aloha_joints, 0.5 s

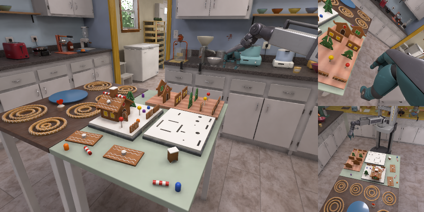R joints 16 101 169 15 -67 -26, 768 -152 227, -1 -1 -100, 99 13 -1, 31, tips 15 13 122, 16 82 123, 6 36 87, -9 31 79, -18 32 71. Torso joints 687. Base. Camera 272 908 452, 66 -63 -41, -69 -73 1
[0.287, 1.756, 0.169, 0.265, -1.173, -0.453, 0.33, 0.015, 0.013, 0.122, 0.016, 0.082, 0.123, 0.006, 0.036, 0.087, -0.009, 0.031, 0.079, -0.018, 0.032, 0.071, 0.687, 0.000, 0.000, 0.000]

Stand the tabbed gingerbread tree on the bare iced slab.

[0.127, 1.697, 0.190, 0.247, -1.096, -0.415, 0.14, 0.015, 0.025, 0.122, 0.015, 0.066, 0.123, 0.006, 0.036, 0.087, -0.008, 0.031, 0.078, -0.018, 0.032, 0.072, 0.687, 0.000, 0.000, 0.000]
